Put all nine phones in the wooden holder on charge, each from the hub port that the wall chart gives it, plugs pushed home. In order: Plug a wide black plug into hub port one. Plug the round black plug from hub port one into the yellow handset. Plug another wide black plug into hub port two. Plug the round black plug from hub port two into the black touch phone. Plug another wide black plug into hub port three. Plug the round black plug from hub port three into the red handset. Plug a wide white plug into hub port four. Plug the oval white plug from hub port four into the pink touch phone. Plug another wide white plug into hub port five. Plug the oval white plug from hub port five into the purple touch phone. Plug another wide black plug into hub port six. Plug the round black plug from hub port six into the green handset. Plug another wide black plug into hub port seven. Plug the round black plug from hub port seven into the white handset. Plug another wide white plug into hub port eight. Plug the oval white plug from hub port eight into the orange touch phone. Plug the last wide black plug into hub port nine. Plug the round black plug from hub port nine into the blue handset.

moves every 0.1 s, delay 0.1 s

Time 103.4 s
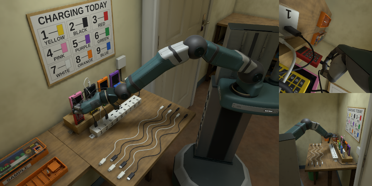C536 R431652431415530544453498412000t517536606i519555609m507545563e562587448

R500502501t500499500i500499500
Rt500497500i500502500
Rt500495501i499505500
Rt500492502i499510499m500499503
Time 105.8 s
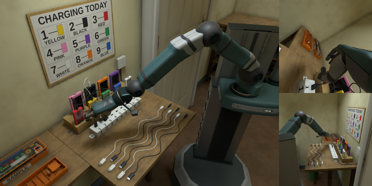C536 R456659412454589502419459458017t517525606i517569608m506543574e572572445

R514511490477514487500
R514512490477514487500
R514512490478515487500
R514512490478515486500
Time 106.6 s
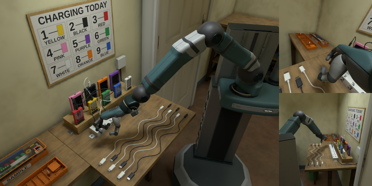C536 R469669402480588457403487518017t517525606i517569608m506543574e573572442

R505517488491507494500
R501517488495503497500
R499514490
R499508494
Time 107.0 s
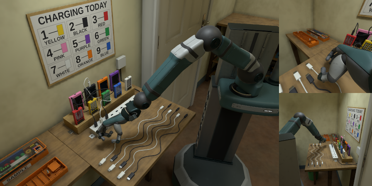C536 R471676397483584448404498528017t517525606i517569608m506543574e571575440

hold
R500501500500500500500
R500500500
hold
R498505493
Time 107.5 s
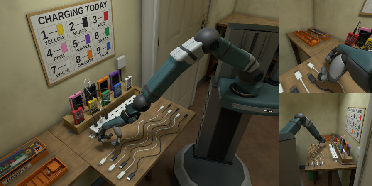C536 R471677396483584448404498528017t517525606i517569608m506543574e570577439

R495513483499499499500
R493518476498499499500
R494518476498499500500
R495515480498499500500
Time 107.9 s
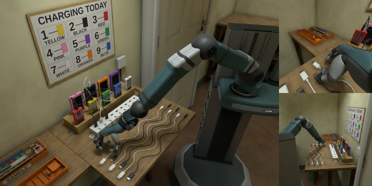C536 R469683388485583446404500527017t517525606i517569608m506543574e568582436

R496512485
R497510490499499500500
R498508494
R499507496
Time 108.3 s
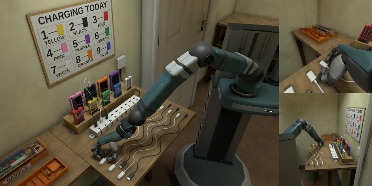C536 R467687383485582445403500526017t517525606i517569608m506543574e566589433

R500505498
R500504500
hold
hold
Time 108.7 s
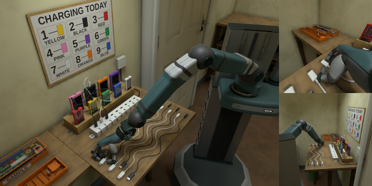C536 R467689382485582444403500525017t518525606i517569608m506543574e565591432

Rt498500500
hold
Rt499505500i501495499
hold
Ri501495500
Ri501495500
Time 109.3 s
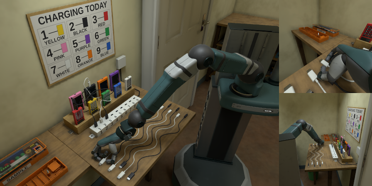C536 R467689382485582444403500526011t519528606i518565607m506543574e565591432

Ri500495500
Rt498502500i500495500
R501502500t498503500i500495500
Rt499504500i501495500
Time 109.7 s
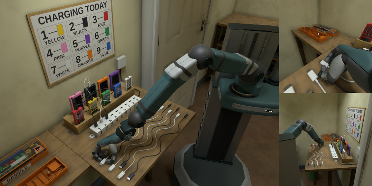C536 R467689382485582444403500526007t519530606i518560608m506543574e565591432

Rt499501500i500499500
Rt499502499i500497498m500500499
Rt500505497i501495496m500500497
Rt500507497i501493496
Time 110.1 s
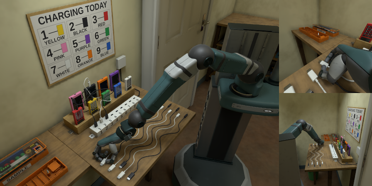C536 R467689382485582444403500525004t518532606i518559608m506543574e565591432

Rt500506497m500500497
Rt500507497i501491496m500500497
Rm500500497
Ri502491496m500500497
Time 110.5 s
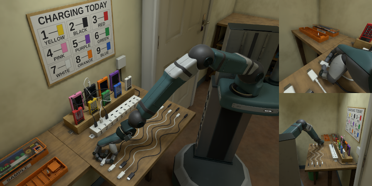C536 R467689382485582444403500525004t518533606i518559608m506543570e565591432

hold
Rm500500497
R500500500
R500495500m500500497
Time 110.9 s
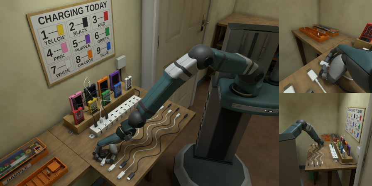C536 R467689382485582444403500525003t518533606i519559608m506544566e565591432

R500488500m500501497
R500480500t501504498i500494497
R500476501502498501500t501502499i500496498m500501499
R501476503507493504500
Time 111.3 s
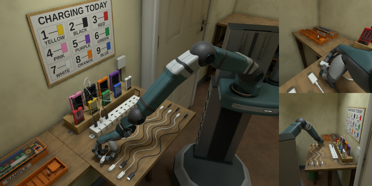C536 R467683382485582445403500525004t518533607i518559608m506544563e566588433

R501478505513488508500m500500501
R501483507517484511500
R501488508519482512500
R501489507520482512500
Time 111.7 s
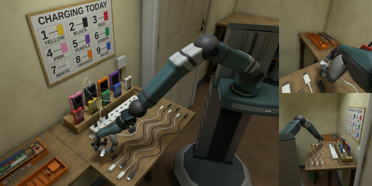C536 R467676385483590459401484505004t518533607i518559608m506545564e569581434

R502489508521482512500
R503489509521482513500
R503491510521483513500
R503492512521484513500
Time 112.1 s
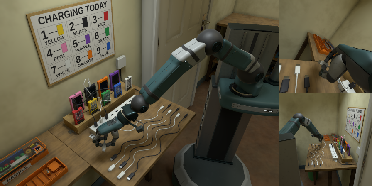C536 R468671389474595482409470473004t519533607i518559608m506545564e571577436

R503493514522484513500
R503494517523484513500
R504495519523485513500
R504495519523486513500
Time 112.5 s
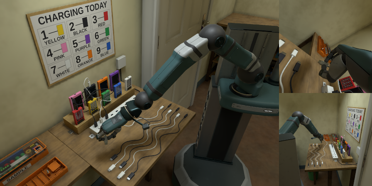C536 R468668397457590505425467443004t519533607i518559608m506545564e574573438

R504496520524486512500
R503496521524487512500
R503497525524488513500
R504498536523491512500
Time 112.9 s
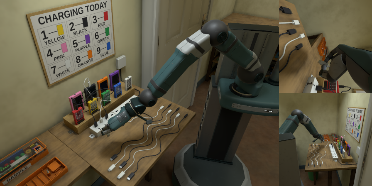C536 R469666406439575523444478420004t519533607i518559608m506545564e576570440

R505498548521495510500
R505499557516499507500
R504501560512503505500i501495497
R502503558509505503500t500503498
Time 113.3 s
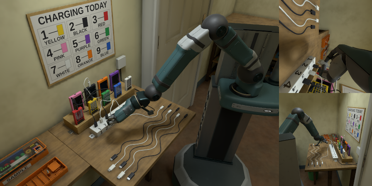C536 R471665426428558538450494413004t519533607i518559608m506545564e577566446

R500505552507505502500
R496509539505504501500m500500499
R492513526503503501500i501496498
R491513515
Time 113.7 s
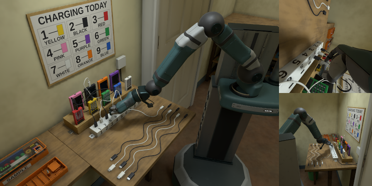C536 R470667445429552547445501416004t519533607i518559608m506545564e576566453

R493510509500501500500m500500501
R497505505500501500500t500502499
hold
hold
